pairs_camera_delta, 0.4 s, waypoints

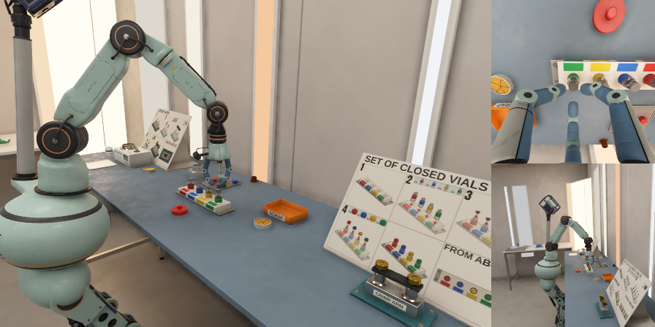R -98 68 1153, -2 96 28, -22 -28 93, 27, tips 0 -21 146, 19 11 146, -19 11 146. Base. Camera 491, 2 -96 -28

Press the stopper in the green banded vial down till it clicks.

position x=+0 y=+2 z=+1 rotation rx=+0.1 ry=+0.1 rz=+0.0 grip=-13 thumb thumb_x=+0 thumb_y=+7 thumb_z=+0 index index_x=-6 index_y=-3 index_z=+0 middle middle_x=+6 middle_y=-4 middle_z=+0 | base forward=+0 left=+0 turn_left=+0.0
